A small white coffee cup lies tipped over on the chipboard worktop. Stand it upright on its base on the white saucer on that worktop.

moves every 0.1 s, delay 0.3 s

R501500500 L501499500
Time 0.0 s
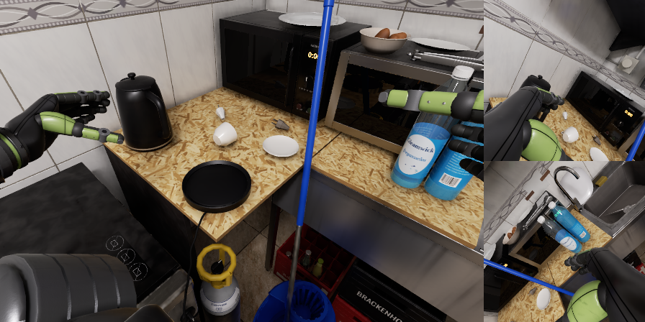C539 R547530309468531590592534521096t515488623i521606624m504606625r487607622l472604602e604517229 L441554350579532552548520415096t515512623i521394624m504394625r487393622l472396602e398598253

hold
L501500502499500498500
R502499499 L501501507497500495500e500504509
L501502512496500492500e501507516
L502504517494500489500e502509521
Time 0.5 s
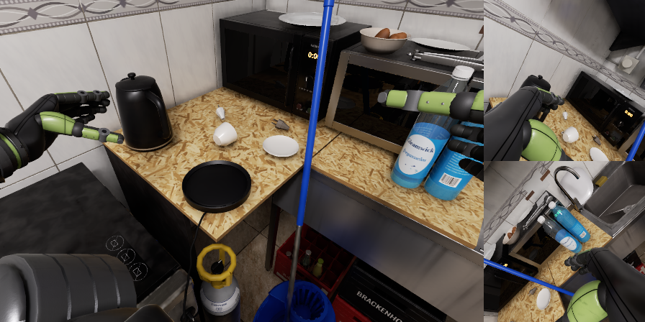C539 R547530309468531590592534521096t515488623i521606624m504606625r487607622l472604602e604517229 L441554350579532552548520415096t515512623i521394624m504394625r487393622l472396602e398598253

L503506522491500486500e502509527
L504508527489500485500e503509532
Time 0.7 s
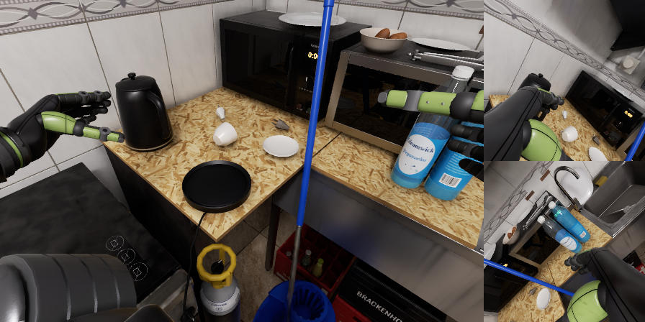C539 R547530309468531590592534521096t515488623i521606624m504606625r487607622l472604602e604517229 L441554352581529551549515414096t515512623i521394624m504394625r487393622l472396602e398600257

L507510531488500484500e505509536
L511511535487499484500e507509541
